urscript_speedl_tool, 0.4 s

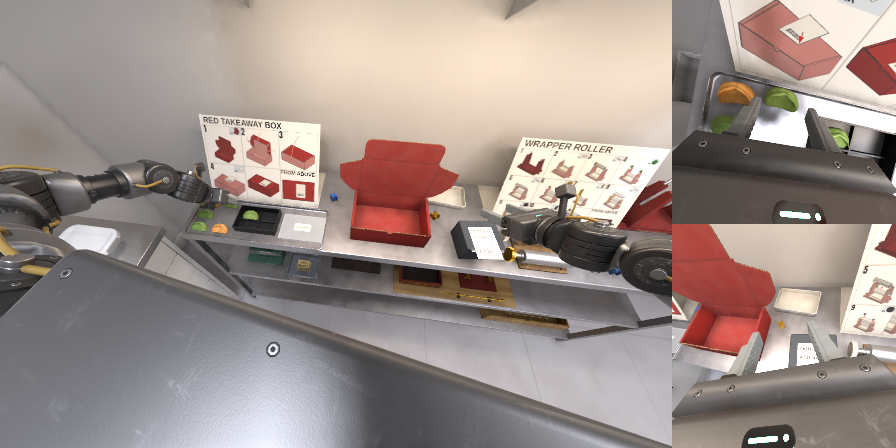R 430 500 365, -17 58 80, 98 0 21, 63. L -410 674 538, 6 88 46, 99 0 -12, 62. Base. Head 17 57. Camera 727, 0 84 54, 100 0 0

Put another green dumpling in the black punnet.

speedl(in_tool([0.000, 0.000, 0.000, 0.00, 0.00, 0.00]), a=5) # right
rq_move(109) # right
speedl(in_tool([-0.005, -0.005, 0.064, -0.08, -0.01, 0.15]), a=5) # left
rq_move(111) # left
set_base([0.000, 0.000, 0.000])
set_head([0.00, 0.00])
